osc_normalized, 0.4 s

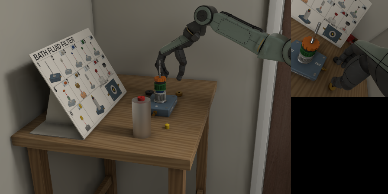R 657 -74 93, 0 0 -100, 100 3 0, 41, tips 19 26 149, 27 86 150, 6 86 150, -16 86 145. Base. Camera 223 1148 522, 38 -85 -37, -92 -40 -2

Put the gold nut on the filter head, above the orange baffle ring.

[-0.127, -0.183, -0.282, 0.007, 0.007, -0.021, 0.42, 0.003, 0.023, -0.003, 0.000, -0.014, -0.003, 0.000, -0.007, -0.003, 0.000, 0.000, 0.000, 0.000, 0.000, 0.000]
